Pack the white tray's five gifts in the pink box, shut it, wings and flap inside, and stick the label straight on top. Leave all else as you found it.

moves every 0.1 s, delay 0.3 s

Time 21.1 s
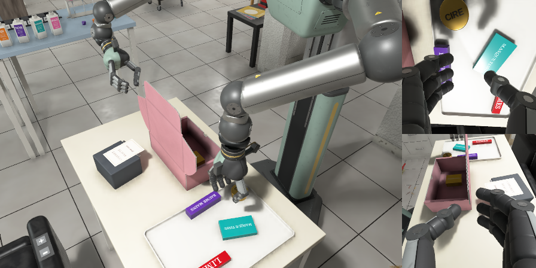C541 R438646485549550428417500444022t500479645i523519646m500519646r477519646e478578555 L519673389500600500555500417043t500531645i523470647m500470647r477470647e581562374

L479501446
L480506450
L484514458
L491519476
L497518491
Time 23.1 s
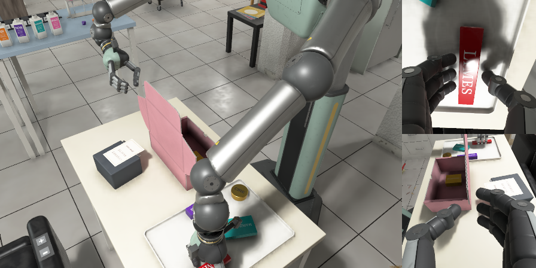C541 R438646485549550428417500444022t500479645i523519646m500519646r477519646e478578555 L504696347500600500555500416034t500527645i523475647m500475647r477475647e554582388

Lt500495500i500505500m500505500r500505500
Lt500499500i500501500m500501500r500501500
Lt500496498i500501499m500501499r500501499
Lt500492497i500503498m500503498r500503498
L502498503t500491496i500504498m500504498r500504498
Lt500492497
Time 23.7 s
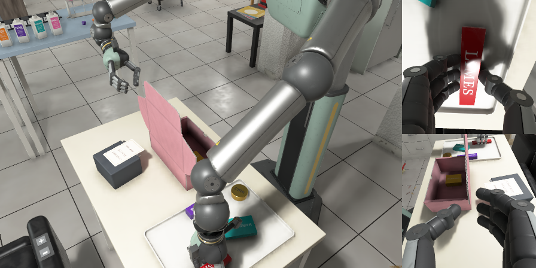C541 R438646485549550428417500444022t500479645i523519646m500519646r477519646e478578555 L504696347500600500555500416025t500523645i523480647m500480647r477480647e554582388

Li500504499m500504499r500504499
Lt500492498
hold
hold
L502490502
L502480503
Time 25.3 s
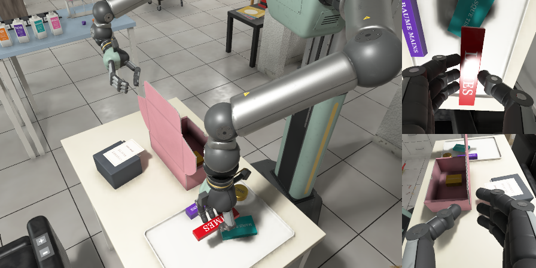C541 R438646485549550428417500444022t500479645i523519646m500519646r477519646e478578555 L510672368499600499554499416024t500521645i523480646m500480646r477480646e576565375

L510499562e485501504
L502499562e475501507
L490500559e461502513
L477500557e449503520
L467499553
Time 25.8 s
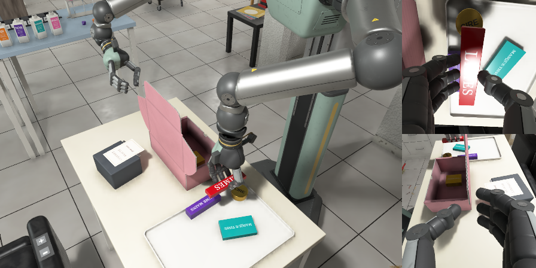C541 R438646485549550428417500444022t500479645i523519646m500519646r477519646e478578555 L518672401499600499555500417024t500521645i523480646m500480646r477480646e578566375

L462498548
L460499547
L460499547
L460499547e454503541
L460499546
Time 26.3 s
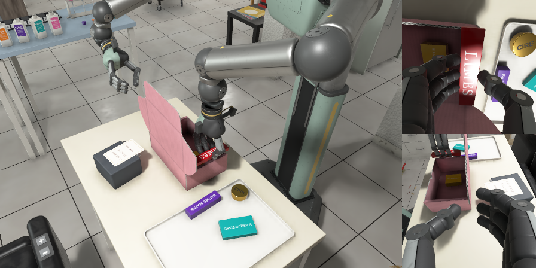C541 R438646485549550428417500444022t500479645i523519646m500519646r477519646e478578555 L505672430500600499555500417024t500521645i523480646m500480646r477480646e554568386

L467499538
L478499527
L489499514
L497499504
hold
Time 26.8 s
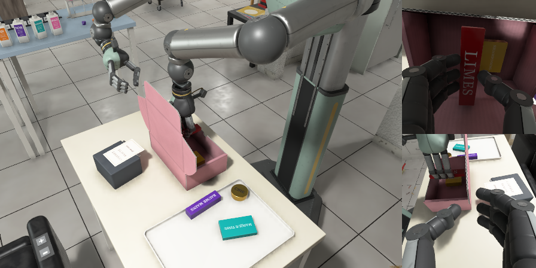C541 R438646485549550428417500444022t500479645i523519646m500519646r477519646e478578555 L484672455500600499555499417024t500521645i523480646m500480646r477480646e532571407

hold
hold
hold
hold
L501499498
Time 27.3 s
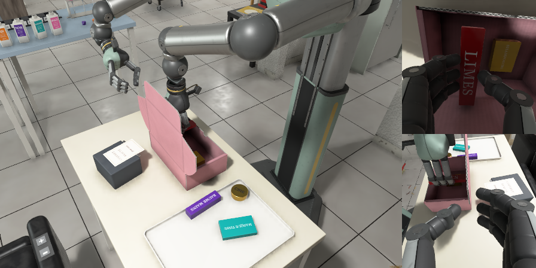C541 R438646485549550428417500444022t500479645i523519646m500519646r477519646e478578555 L481672458500600500555500417024t500521645i523480646m500480646r477480646e529571411

hold
hold
hold
L501501500
L501508500
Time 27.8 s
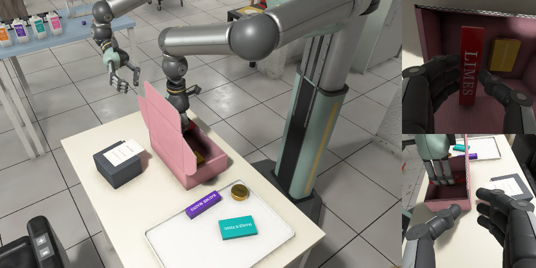C541 R438646485549550428417500444022t500479645i523519646m500519646r477519646e478578555 L481672458500600500555500417024t500521645i523480646m500480646r477480646e529571411

L502517499
L502529499
L502539499
L502539499e497521512
L502532499
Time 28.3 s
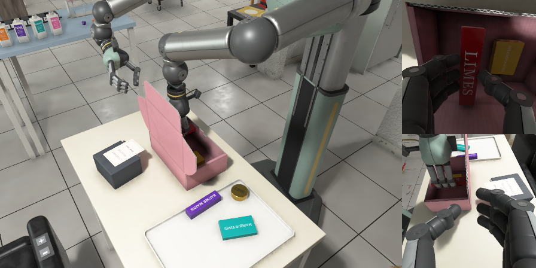C541 R438646485549550428417500444022t500479645i523519646m500519646r477519646e478578555 L481678457500600500555500417024t500521645i523480646m500480646r477480646e529573411

L501522500
L502514500t500494498i500503499m500503499r500503499
Lt500498500i500501500m500501500r500501500
L501499500t500501500i500499500m500499500r500499500
hold
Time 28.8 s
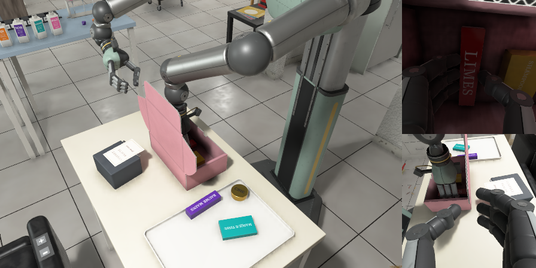C541 R438646485549550428417500444022t500479645i523519646m500519646r477519646e478578555 L481695457500600500555500417024t500521645i523480646m500480646r477480646e529583416

Lt500501500i500499500m500499500r500499500
Lt500501500i500499500m500499500r500499500
Lt500503500i500497500m500497500r500497500
Lt500503500
L501497500
L501488500
L501475500t500501500i500499500m500499500r500499500
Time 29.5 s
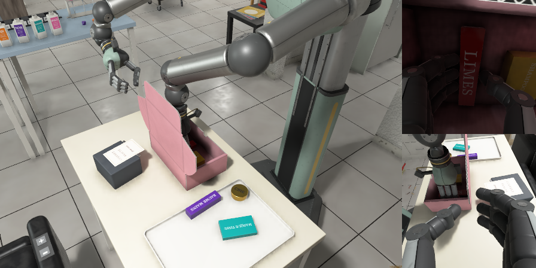C541 R438646485549550428417500444022t500479645i523519646m500519646r477519646e478578555 L481696457500600500555500417029t500524645i523477646m500477646r477477646e529584416

L501457501
L503444498t500502500i500498500m500498500r500498500e501468487
L512446486499499501500t500505500i500495500m500495500r500495500e510467477
L523457472498498502500t500506500i500494500m500494500r500494500e522474467
L533476458498498503500e532484461
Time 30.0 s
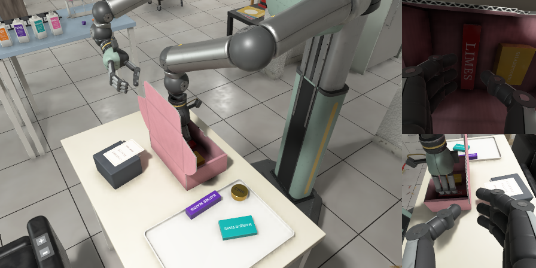C541 R438646485549550428417500444022t500479645i523519646m500519646r477519646e478578555 L481682457499600500555500417033t500526645i523475646m500475646r477475646e530579413

L537492450497499504500
L538500447497499504500
L537501447497498504500
L533505446496498504500
L526509446496498504500e546499476
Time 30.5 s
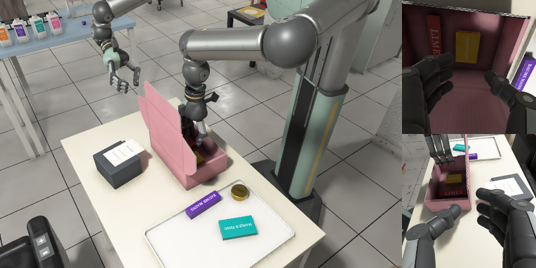C541 R438646485549550428417500444022t500479645i523519646m500519646r477519646e478578555 L495667437493600496557500418045t500532645i523469647m500469647r477469647e544566394

L519517447496498504500
L512523455497499503500
L507526472498499502500
L503523488
L501513497
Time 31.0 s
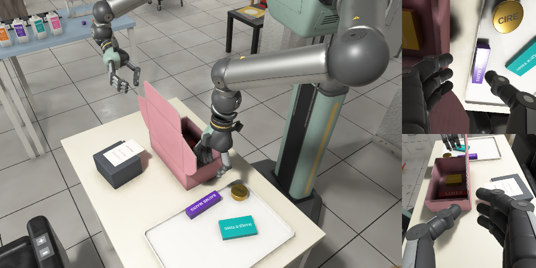C541 R438646485549550428417500444022t500479645i523519646m500519646r477519646e478578555 L509673408486598489560500420045t500532645i523469647m500469647r477469647e570566378

L501503501
L501499502
hold
hold
hold
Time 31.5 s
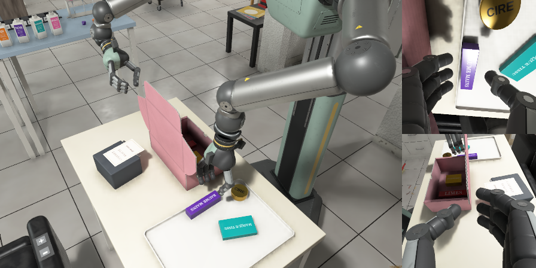C541 R438646485549550428417500444022t500479645i523519646m500519646r477519646e478578555 L510681402485598488561500420045t500532645i523469647m500469647r477469647e574571377

L500499502
L500498502
L500498502
hold
hold
hold
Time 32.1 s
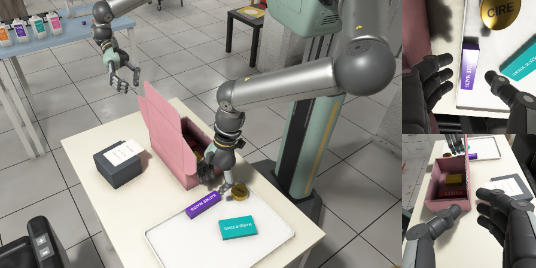C541 R438646485549550428417500444022t500479645i523519646m500519646r477519646e478578555 L509681402485598488561500420045t500532645i523469647m500469647r477469647e574571377

L500506500500501500500
L500515499t500498500i500502500m500502500r500502500
L500523498t500497499
L499527499500501500500t500498500i500501500m500501500r500501500e489513506
L500525499t500496500i500504500m500504500r500504500e490510505
L501518500t500495500i500505500m500505500r500505500
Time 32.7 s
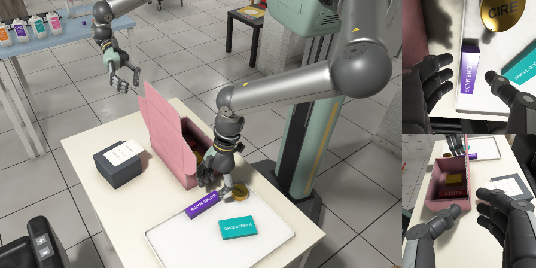C541 R438646485549550428417500444022t500479645i523519646m500519646r477519646e478578555 L509685402485598488560500420045t500532645i523469647m500469647r477469647e574572377

L501508501i500505500m500505500r500505500
Lt500495500i500505500m500505500r500505500
Lt500495500i500505500m500499500r500505500
Lt500495500i500499500m500499500r500505500
Lt500501500i500499500r500505500
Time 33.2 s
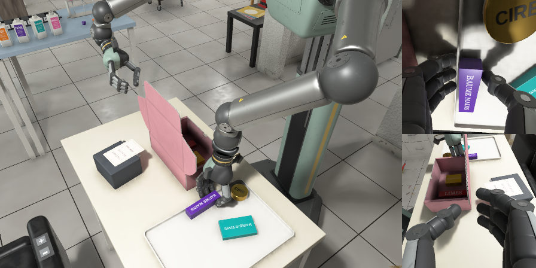C541 R438646485549550428417500444022t500479645i523519646m500519646r477519646e478578555 L509696402485598489559500419035t500527645i523475647m500474647r477475647e570577379

Lt500501500r500505500
Lr500506500
Lr500506500
Lr500507499
Lr500507499
Lt500497500i500501500m500501500r500503499
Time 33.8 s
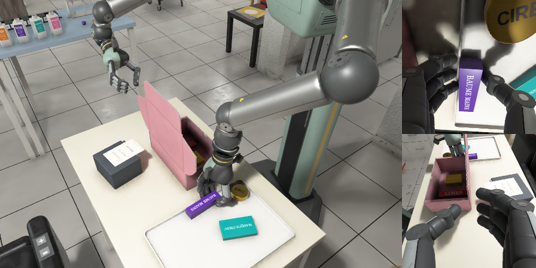C541 R438646485549550428417500444022t500479645i523519646m500519646r477519646e478578555 L509695402485598489559500419034t500525645i523475647m500474647r477479647e571577379

Lt500493498i500503499m500503499r500504498
Lt500490497i500505499m500505499r500506498
L501499500
L501490501i500504499r500508498
L501478501r500509498
L501460502i500505499m500502500
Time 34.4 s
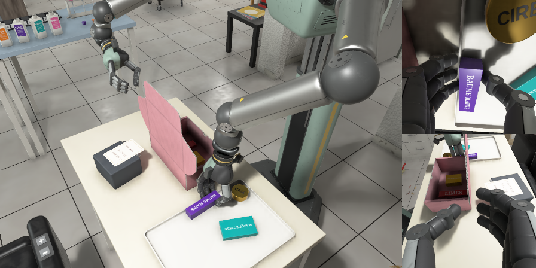C541 R438646485549550428417500444022t500479645i523519646m500519646r477519646e478578555 L509695402484598489559500419030t500524645i523477646m500476646r477480647e571577379

L506449502t500495499i500501500m500501500r500507498
L522452503i500501500e523476491
L539465505t500494499i500502500r500508498
L549482512500501500500t500493498m500502499
L545494520i500503499
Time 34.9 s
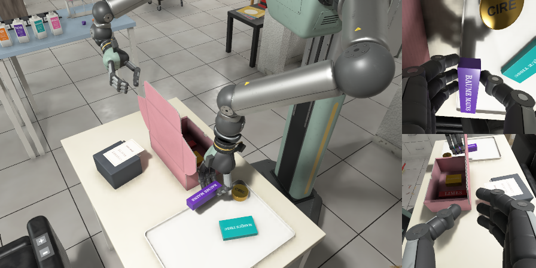C541 R438646485549550428417500444022t500479645i523519646m500519646r477519646e478578555 L510681402485598489559500419027t500523644i523478646m500478646r477481647e576571376

L516499534500501500500t500492497r500509497
L483500545i500503499m500502500e448503510
L464500551500501499500
L460499549t500493498m500501500r500508497
L462499547500501500500t500494499i500501500r500507498
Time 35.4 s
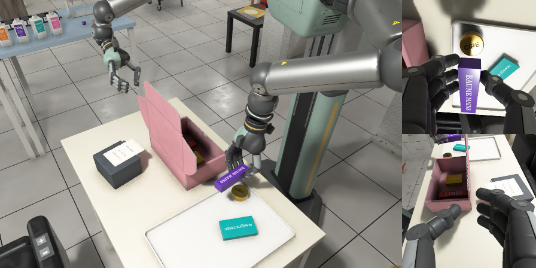C541 R439645485549550428417500444022t500479645i523519646m500519646r477519646e478578555 L529671410484598489558501419026t500523645i523479646m500479646r477481648e589567373

L463499547500501500500e440505534
L463498547500501500500e444503537
L463499546i500502500e450503540
L462499546500501501500e456504541
L463499544e461502542
